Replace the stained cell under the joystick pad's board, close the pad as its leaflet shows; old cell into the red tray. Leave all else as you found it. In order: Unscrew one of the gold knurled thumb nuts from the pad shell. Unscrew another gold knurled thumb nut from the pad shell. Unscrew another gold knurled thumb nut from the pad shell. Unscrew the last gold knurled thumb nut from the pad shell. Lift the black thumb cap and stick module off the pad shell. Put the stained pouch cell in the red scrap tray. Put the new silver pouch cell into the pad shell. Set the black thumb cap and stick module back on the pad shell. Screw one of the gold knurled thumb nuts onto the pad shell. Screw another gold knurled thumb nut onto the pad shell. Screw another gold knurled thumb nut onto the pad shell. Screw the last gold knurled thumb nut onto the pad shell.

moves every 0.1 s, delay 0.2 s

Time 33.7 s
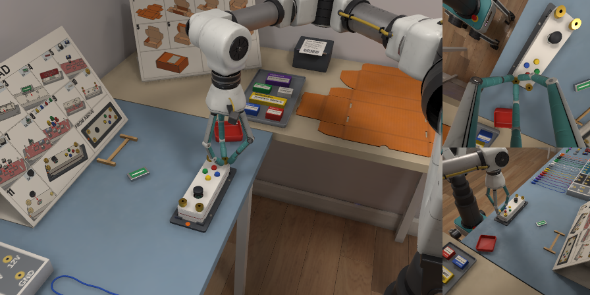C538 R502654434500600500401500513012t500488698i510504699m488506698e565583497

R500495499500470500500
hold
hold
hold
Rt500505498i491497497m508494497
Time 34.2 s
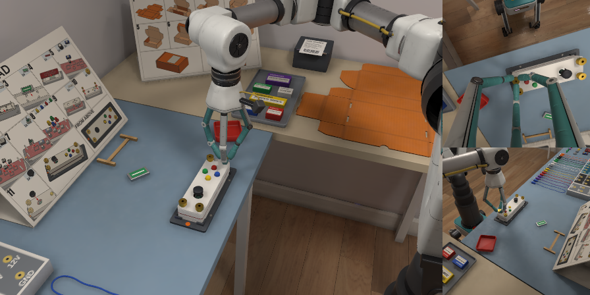C538 R502652434500600500409500459012t500488699i510504699m488507699e565582497

R501498499501503500500
R502496503501519500500
R504494507500539500500
R507494514500559500500e517498508
R510496519500571500500i492496497m510496496e522498510
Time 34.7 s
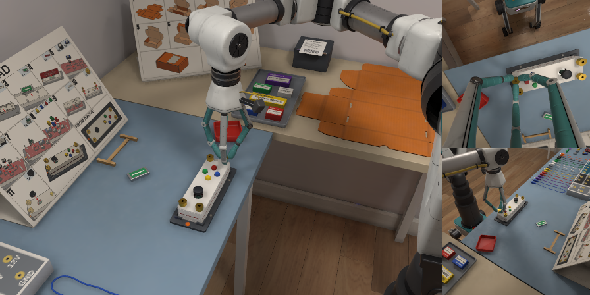C538 R502652435500600500406500466012t500487699i510505699m487506699e565582497

R511498522500578500500t500507498i491495497m512495496e525498511
R512499523500580500500t500508497i489495496m513494495e527500511
R511501523500582500500t500509497i488494495m514493494e526501510
R511503521500582500500i487494495e523502508
R509507518500582500500e519504506
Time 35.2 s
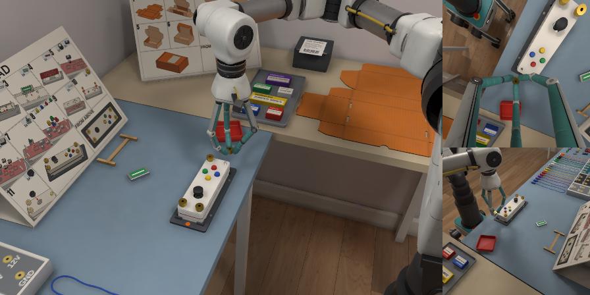C538 R506651443500600500417500556012t500488698i510505699m488507699e574581501

R507511513500582500500e517506506
R505516509500582500500e511508503
R504520504500582500500e508509502
R502522502500579500500
R501523500500573500500
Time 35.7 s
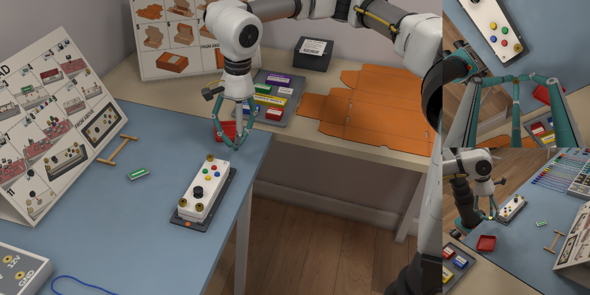C538 R509656449500600499520501598012t500488698i510505699m488507698e579583503

R501520499501554500500
R500515498500534500500t500506498i490496496m510494496
R500509498t500502500i497499499m503498499
R500504499500506500500t500499500i501500500m499500500
Rt500499500i501500500m499501500
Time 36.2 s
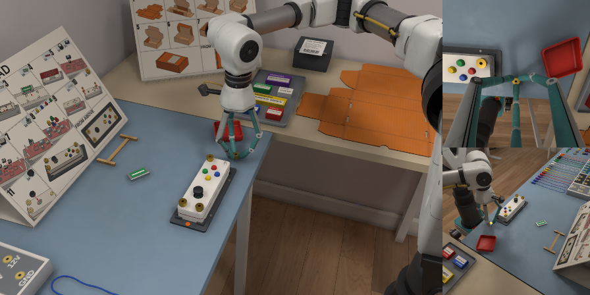C538 R509663449500600500577500564012t500488698i510505699m488507699e580587503

R501499499t500498500i502501500m499501500
Rt500498500i502501500m499501500
Rt500496500i503502500m497502500
Ri505503500
Rt500497500
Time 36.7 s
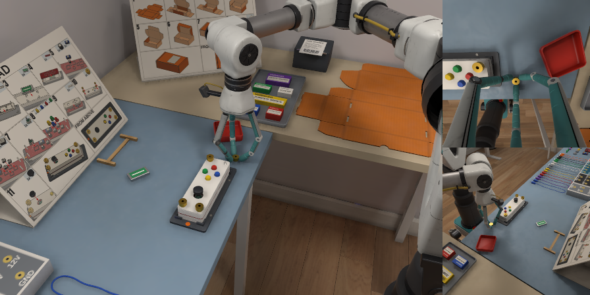C538 R509664449500600500579500562019t500484699i513507699m485508699e580587503

R500497499500501500500t500498500i503502500
R500491499500511500500t500498501
R500482499500524500500m500501501
R501475499500543500500
R500471498500558500500e500488500
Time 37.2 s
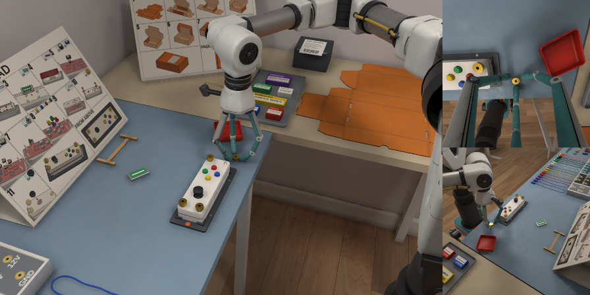C538 R509662449500600500584500555027t500480699i517510699m483510699e580586503

R499471497500569500500e499487500
R497472496500575500500m500499500
R494476494500577500500
R491480492500578499500
R487485489500578499500
